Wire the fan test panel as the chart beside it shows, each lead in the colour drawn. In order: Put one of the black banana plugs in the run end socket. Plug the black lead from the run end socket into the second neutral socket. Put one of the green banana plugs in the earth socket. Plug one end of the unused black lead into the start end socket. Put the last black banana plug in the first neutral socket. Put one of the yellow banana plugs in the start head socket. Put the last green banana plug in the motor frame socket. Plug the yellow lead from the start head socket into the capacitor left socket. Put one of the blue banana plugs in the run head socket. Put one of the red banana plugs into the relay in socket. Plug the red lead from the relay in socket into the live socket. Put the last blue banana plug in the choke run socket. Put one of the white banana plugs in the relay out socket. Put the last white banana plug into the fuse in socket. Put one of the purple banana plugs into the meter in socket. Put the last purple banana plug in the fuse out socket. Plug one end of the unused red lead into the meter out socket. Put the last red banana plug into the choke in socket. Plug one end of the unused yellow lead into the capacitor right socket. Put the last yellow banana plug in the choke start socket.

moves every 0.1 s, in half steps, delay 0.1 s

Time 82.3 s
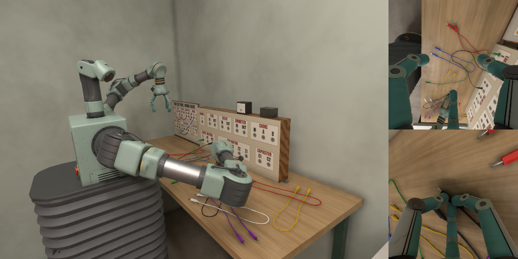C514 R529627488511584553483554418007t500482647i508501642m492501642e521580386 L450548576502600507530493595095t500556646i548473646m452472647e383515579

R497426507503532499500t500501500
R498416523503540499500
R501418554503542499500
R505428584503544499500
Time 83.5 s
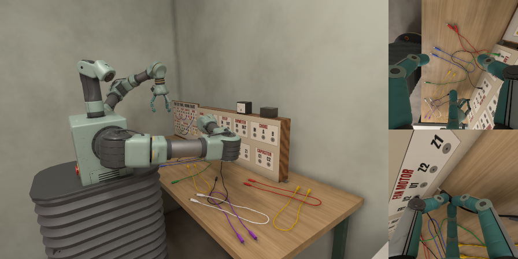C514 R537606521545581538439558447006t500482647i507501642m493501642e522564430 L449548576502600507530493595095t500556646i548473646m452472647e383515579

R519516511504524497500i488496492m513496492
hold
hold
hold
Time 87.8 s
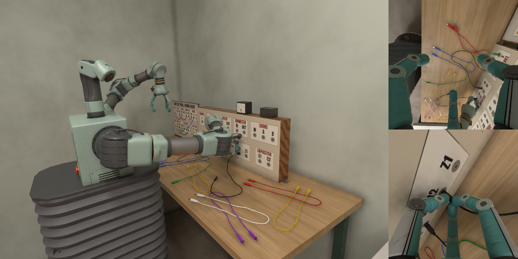C514 R549609529549583528428556459005t500483647i508502642m493502642e518565442 L449548576502600507530493595095t500556646i548473646m452472647e383515579

R495494496t500480500i532523504m466522504 Lm510506500
R492492494t500476500i529518502m470517502 Lt500488500i489506500m511506500
R488488492t500474500i523513500m477513500 Lt500489500i490506500m510506500
R480476486499504502500t500475500i514507500m486507500 Lt500489500i490506500m510506500
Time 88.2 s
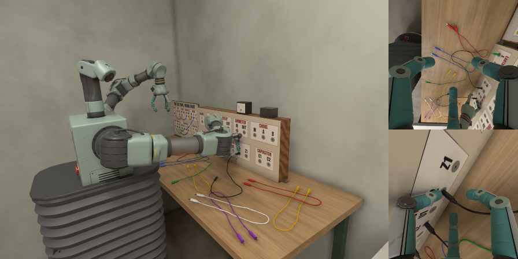C514 R548609529548583528428556459060t500467646i534521647m465521647e518564442 L449548576502600507530493595072t500544646i538478646m462478646e383515579

R470464479497510505500t500475500m493504500 Lt500489500i490506500m510506500
R453450469496514509500t500477499 Lt500488500i490506500m510506500
R436442457494518513500t500481499 L503500495t500489500i490506500m510506500
R415440445493520514500t500491499 L512508479503500499500t500488500i490506500m510506500
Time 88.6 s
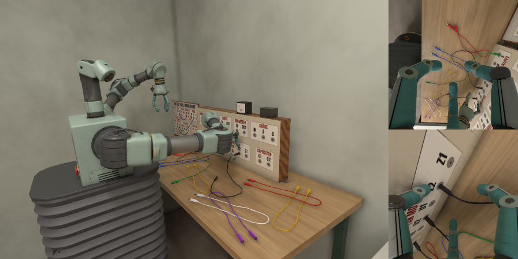C514 R543604526548584525425554461096t500442646i548528647m453527647e519561441 L449548576502600507530493595044t500529646i526485646m473485646e383515579

R402438436493520514500t500505501 L524518458505502498500t500497499i496502499m504502499
R399440424493520514500t500510501 L541532437511504496500t500487495i483509492m517509492
R408440413493520514500t500509501 L554544422513504495500t500498500i497501500m503502500
R433438398493520514500 L565554409513504495500t500488496i486508493m514508493
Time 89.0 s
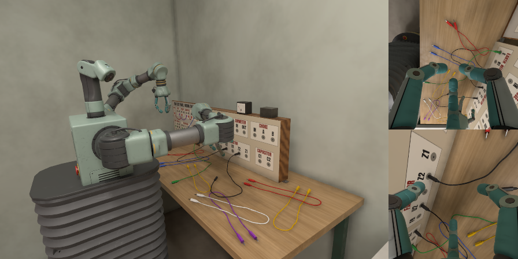C514 R529595517543588518417547468098t500439646i548528647m453528647e520549438 L453551571503600509530490595021t500519645i516491645m484491645e386516579

R460434388493522514500t500502500 L572560399513504495500t500503503i504498504m496498504
R485430380495522515500 L576562394513504495500t500495498i493504497m507504497
R505430376494522517500 L578564391513504495500t500506503i507496504m493496504
R521430375494520517500 L576566390513504495500t500504502
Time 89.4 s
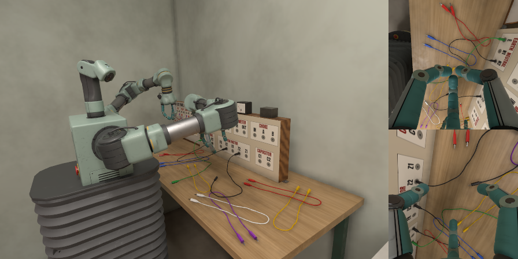C514 R520585500538592510411539477095t500444646i548528647m453528647e521534428 L464560556506598517532482593008t500514645i510494644m490494644e401519578

R527432376497520516500 L576566390511504494500
R531432378497520516500 L575566392511504494500
R533432378497520516500e494468391 L575564392511504494500
R535432379497520516500e488472393 L575564392513504495500i501500501
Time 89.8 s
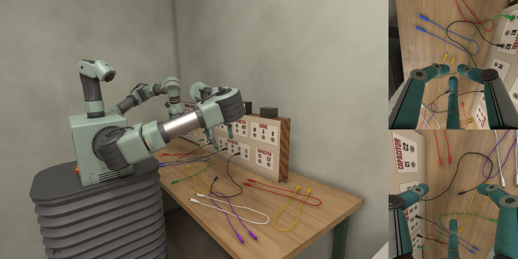C514 R524574480530595505406531487095t500444646i548528647m453528647e522525409 L477571539509597524533474591018t500517647i514492646m485492646e421523572

R535432379498520514500e485478396 L575564392513504495500
R534432381498520514500e479476399 L574566393512504493500
R532432380499520515500 L574566393512504493500
R532432380499520515500 L573566395512506493500
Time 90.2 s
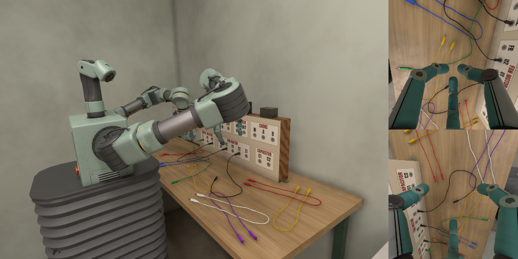C514 R530564460522597501403522498095t500444646i548528647m453528647e519520391 L490582521512594532535466588019t500517647i515491647m485491646e441527559

R530434384499520515500 L573566395513506495500
R530440395500520513500 L575566396514504493500
R525446410500520513500e466472444 L573570397512504493500
R520458430500518513500e468468461 L570576403512504493500
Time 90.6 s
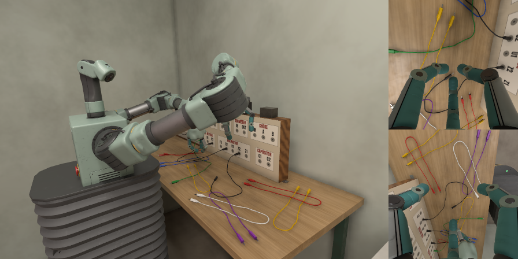C514 R535553440513599499401513509095t500444646i548528647m453528647e514516376 L503594504515591538536459584019t500517647i515491647m485491646e457533541

R513466449499516511500e465456475 L561586412512504493500
R506478469e474466485 L544590434512506493500
Re485480495 L526590459512506493500e528556431
R497494496500502500500 L511578481510504493500
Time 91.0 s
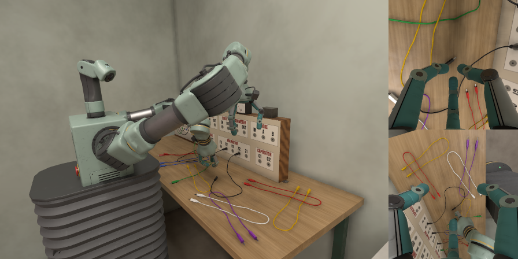C514 R538548430507600499402507518095t500444646i548528647m453528647e508510370 L514607489519587545536451580019t500517647i515491647m485491646e467542522

L502562492509504495500
L499536497506502496500
hold
hold
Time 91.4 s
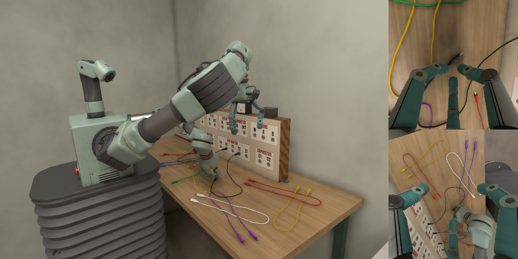C514 R538547430506600499402507519095t500444646i548528647m453528647e507509369 L516619487522584549536446576019t500517647i515491647m485491646e469548516

hold
L496498500
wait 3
R495496502 L496496503
L496496505
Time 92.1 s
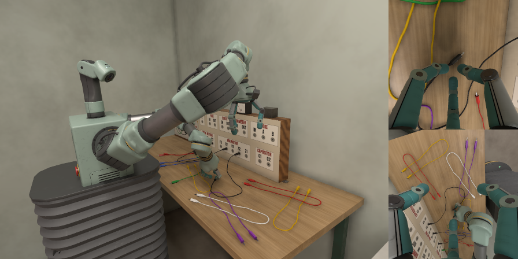C514 R538548430507600499402507519095t500444646i548528647m453528647e507509369 L516620487523584549536445576019t500517647i515491647m485491646e469549516

hold
R496496503
hold
hold
hold
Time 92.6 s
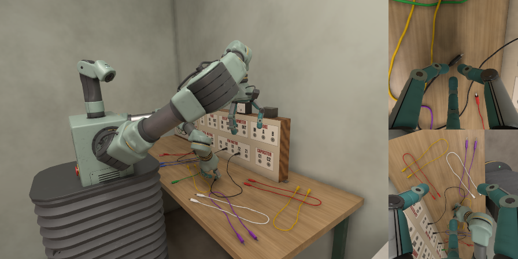C514 R538547430507600499402507519095t500444646i548528647m453528647e507509369 L516619487523584549536445576019t500517647i515491647m485491646e469549517

L501508516
L505520531498500499500
L507530532
L504532520
L499532506
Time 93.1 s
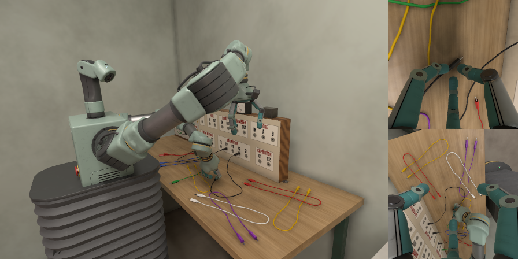C514 R538547430507600499402507519095t500444646i548528647m453528647e507509369 L517622491523584549536446576019t500517647i515491647m485491646e468551519

L497528501e503516493
L496520498e502510492
L497514501m500499501e503506495
Li500495501m500497502e499508497
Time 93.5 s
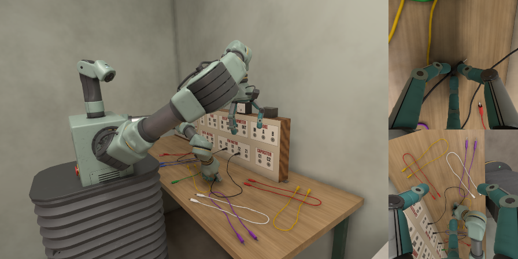C514 R538547430507600499402507519095t500444646i548528647m453528647e507509369 L517626491523584549536446576017t500517647i515495646m485494645e468553519

Lm499495503
hold
Li501492503m497493504
Li481506490m519508488
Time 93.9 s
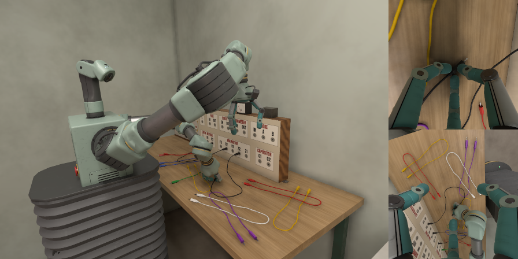C514 R538547430507600499402507519095t500444646i548528647m453528647e507509370 L517627491524584549536446576014t500517647i514496645m487496645e468553519

Li481507489
Li485506491m515507490
Lt500498500i490503495m512504493
L498502504500500500500i491502495m511503493
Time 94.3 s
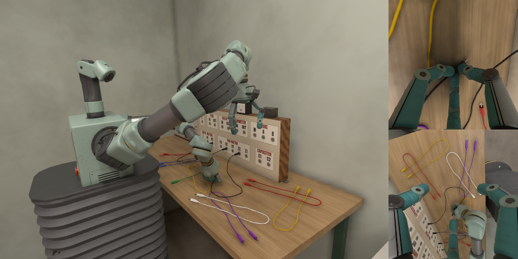C514 R538547430507600499402507519095t500444646i548528647m453528647e507509370 L517627491523584549536446576007t500519647i508499642m493499642e468553518

Lt500497499
hold
hold
L496502503
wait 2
L496492503
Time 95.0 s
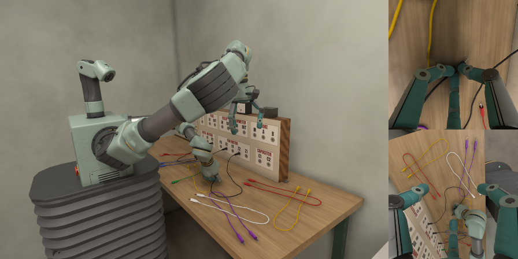C514 R538547430507600499402507519095t500444646i548528647m453528647e507509370 L517627491524584549536445576007t500519647i509499642m493499642e468553518

L496478503
L496456503500504500500
L496436503500508500500
L494420513501512498500t500499500
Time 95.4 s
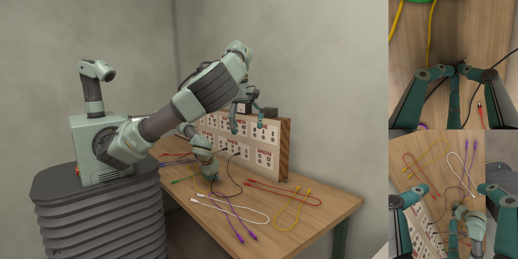C514 R538547430507600498402507519095t500444646i548528647m453528647e507509370 L517625492524584549536446576006t500517647i509499642m493499642e468551519

L488412530501516498500
L478422565501518498500
L469442598503518499500
L464462624502518501500
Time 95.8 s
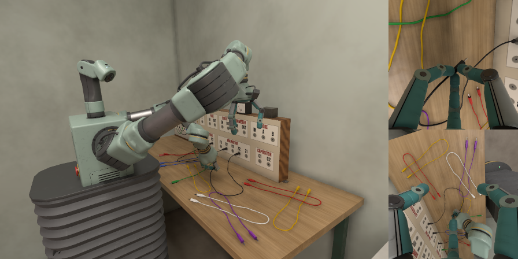C514 R538547430507600499402507519095t500444646i548528647m453528647e507509369 L516612496528583548542445572006t500517647i509499642m493499642e465541526

L461474634503518499500
L460480638501518498500
L458484637503516499500
L458486637503516499500
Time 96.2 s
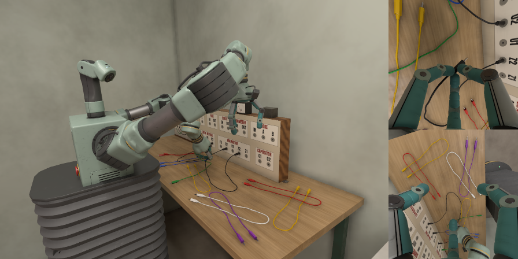C514 R538547430507600499402507519095t500444646i548528647m453528647e507509369 L511607517534583545549444567006t500517647i509499642m493499642e454536546

L459486635503518499500
L460486638501518498500
L458486637501518498500
L460486638501518498500
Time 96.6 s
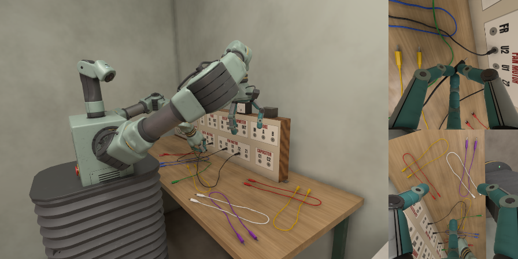C514 R538547430507600499402507519095t500444646i548528647m453528647e507509369 L505605539538582542555443561006t500517647i509499642m493499642e438535564

L458486637503518499500
L460488638503518499500
L462490637504516497500
L470496639502518496500
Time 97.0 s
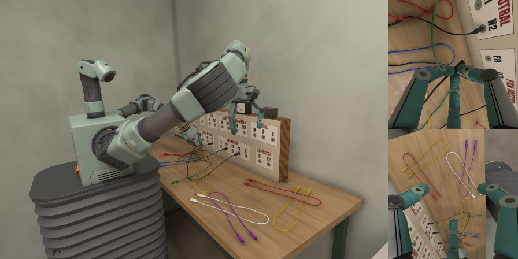C514 R538547430507600499402507519095t500444646i548528647m453528647e507509369 L499603561543582539561442555006t500517647i509499642m493499642e417537578

L481504635502518496500
L500518613501518498500
L518530584501518498500
L528536553501516498500
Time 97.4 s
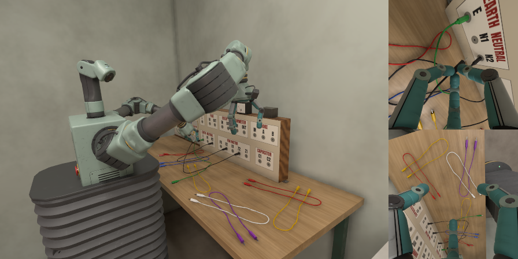C514 R538547430507600498402507519095t500444646i548528647m453528647e507509369 L496604583548581535565441548006t500517647i509499642m493499642e402542584

L527530532502512496500
L519518516502508496500
hold
L502500501
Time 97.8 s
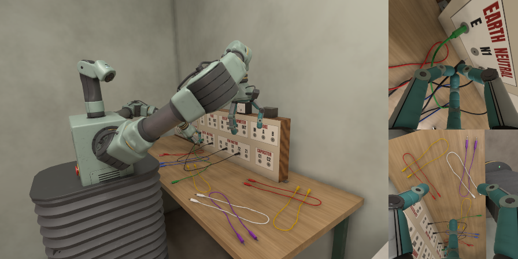C514 R538547430507600498402507519095t500444646i548528647m453528647e507509369 L500609590551580531568440542006t500517647i509499642m493499642e402547585

hold
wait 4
L499498497
hold
hold
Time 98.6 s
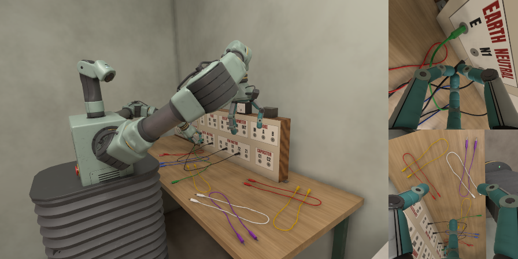C514 R538547430507600498402507519095t500444646i548528647m453528647e507509369 L501610591552580531568439542006t500517647i509499642m493499642e402547585

L512498503502502501500
L523498508503502499500
L525498512
L521498512
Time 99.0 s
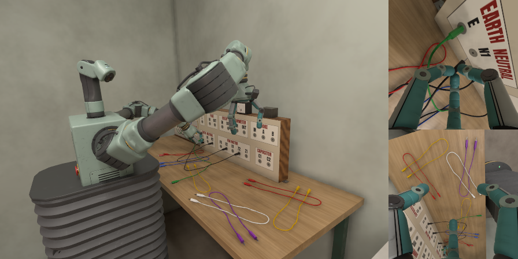C514 R538547430507600498402507519095t500444646i548528647m453528647e507509369 L503610591552579531568439541006t500517647i509499642m493499642e404547584

L515498509e523498493
L513496506
L512494508
L514494509
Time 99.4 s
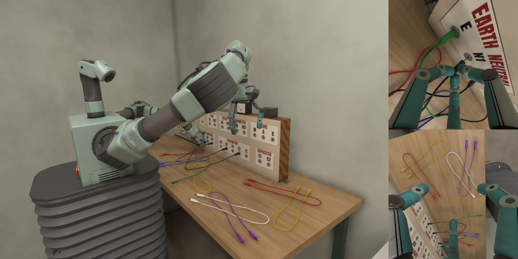C514 R538547430507600498402507519095t500444646i548528647m453528647e507509369 L506610593552579531568439540006t500517647i509499642m493499642e407547584

L515494509
L517492510
L519492511
L519492511
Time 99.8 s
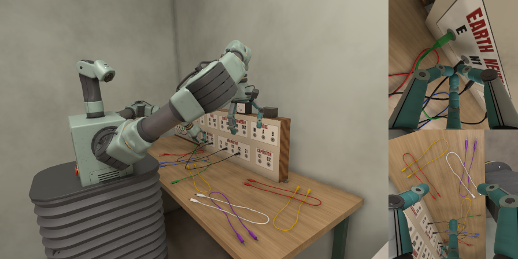C514 R538547430507600499402507519095t500444646i548528647m453528647e507509369 L508610594552579531568439541006t500516647i509497643m493498642e409547583

L520490514
L518492513i491507494m511507492
L516494512m511509492
Li491508494m511509492
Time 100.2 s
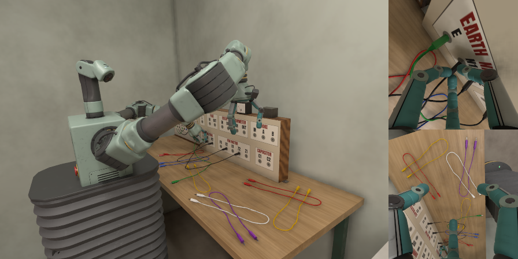C514 R538547430507600499402507519095t500444646i548528647m453528647e507509369 L509609595552580531568440541009t500516647i509493643m492493643e410547582

hold
hold
hold
hold
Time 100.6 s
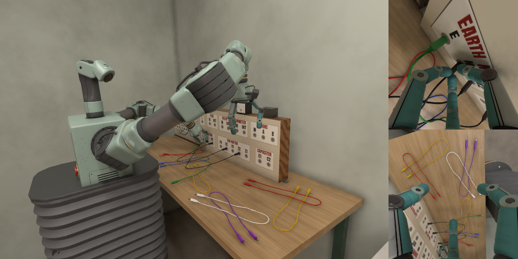C514 R538547430507600498402507519095t500444646i548528647m453528647e507509370 L510609596552580531569440541009t500516647i509493643m493494642e411547582

hold
L501498498
L493500492
L491502491
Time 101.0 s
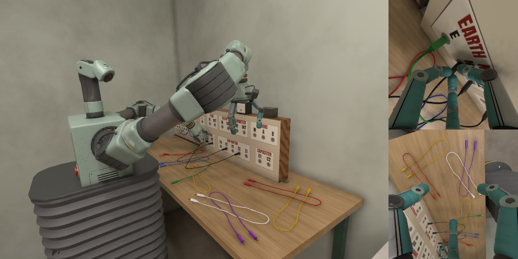C514 R538547430507600498402507519095t500444646i548528647m453528647e507509370 L510609595552580531568440541008t500516647i509494643m493495642e411547582

L494500495501502498500
Li490503495m511504493
L497496496m513504492
Li490502495
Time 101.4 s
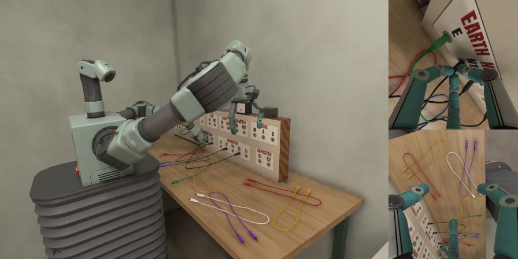C514 R538547430507600498402507519095t500444646i548528647m453528647e507509369 L509610595553579531568439540007t500517647i510498642m493498641e409547583

Li489501495
Lt500501500i506492505m489492506
Li507491506m487490507
L495494496i508490505m486490507
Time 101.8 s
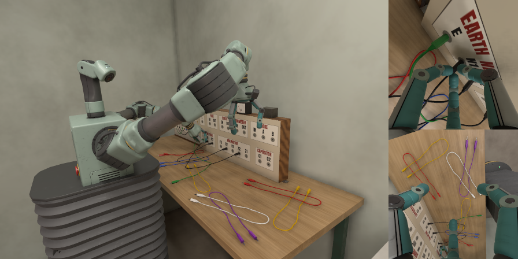C514 R538547430507600498402507519095t500444646i548528647m453528647e507509369 L509609595553579531568439540010t500517647i512495644m491496643e409547583

L491492496i504495502m495497502
L484484492500494500500i500501499m501501499
L474474485500482500500i498503499
L464466468500470500500m503502499
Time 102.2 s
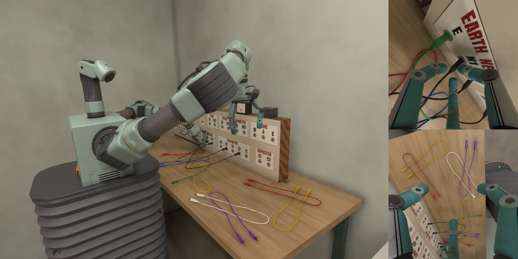C514 R538547430507600498402507519095t500444646i548528647m453528647e507509369 L508608594552579532568439541022t500518647i517489647m483490647e408547583

L459460446502460501500
L461466418502454501500
L468476394503450499500
L473492379501450498500e587462457
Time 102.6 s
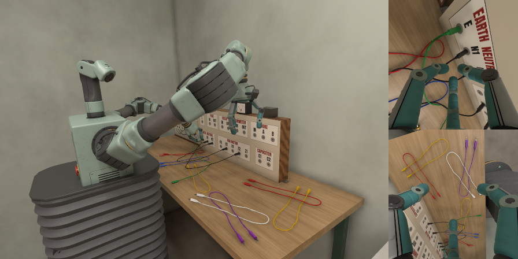C514 R538547430507600498402507519095t500444646i548528647m453528647e507509369 L502603585544579543557439555019t500518647i515491647m485491647e409541582

L479500371501450498500
L484506369502450501500
L485508367502448501500
L485510367502448501500
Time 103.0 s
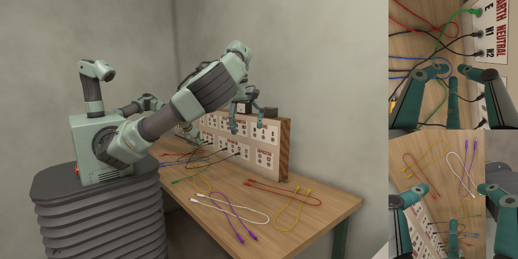C514 R538547430507600498402507519095t500444646i548528647m453528647e507509369 L498603564531578554539438568019t500518647i515491647m485492647e424535574

L485512367500448500500
L486518370500448500500e610492393
L487526372500448500500e603502389
L487538390502450501500
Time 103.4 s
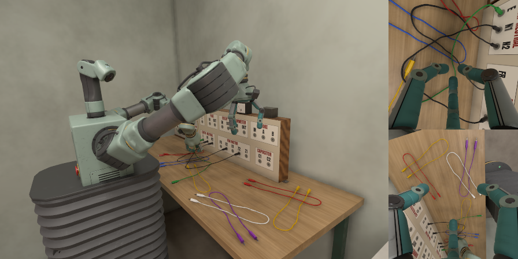C514 R538547430507600498402507519095t500444646i548528647m453528647e507509369 L496606543514578561518438576019t500518647i515491647m485492647e443534559

L492554419500450500500
L493562453500452500500
L497558479500456500500
L497542492500468500500
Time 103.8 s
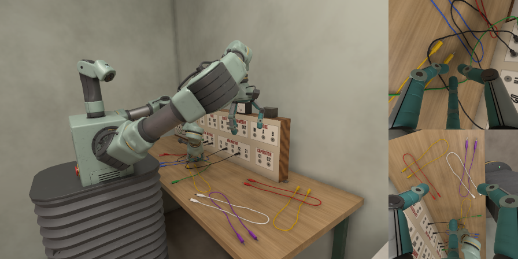C514 R538547430507600499402507519095t500444646i548528647m453528647e507509369 L494615530496578563496437578019t500518647i515491647m485492647e456539544

L498522499500482500500
L496508500500492500500
L497500501
hold
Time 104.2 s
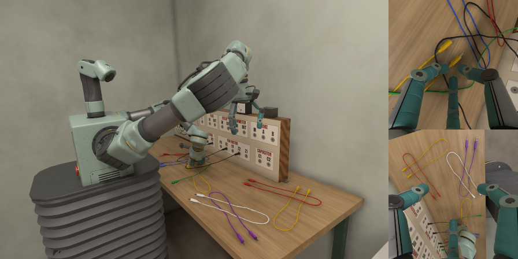C514 R538547430507600498402507519095t500444646i548528647m453528647e507509369 L494619529489578562487437577019t500518647i515491647m485492647e459544541

hold
L495510524499500497500
L492522540
L491532542
L493534525
